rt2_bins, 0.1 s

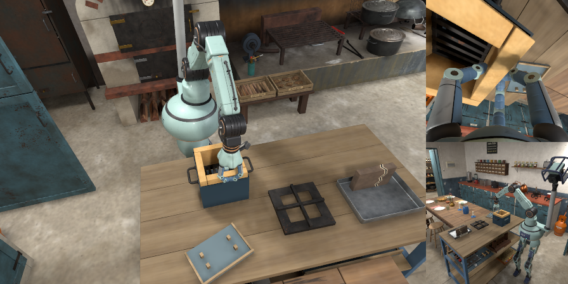R 19 -572 164, -11 -5 -99, 2 -100 5, 19, tips 0 -27 146, 6 11 140, -6 11 140. Base. Camera -92 -1233 1006, 7 72 -69, 98 -18 -8

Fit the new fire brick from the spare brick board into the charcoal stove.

0 128 128 126 128 128 128 248 128 123 132 130 131 130 126 132 130 128 128 128
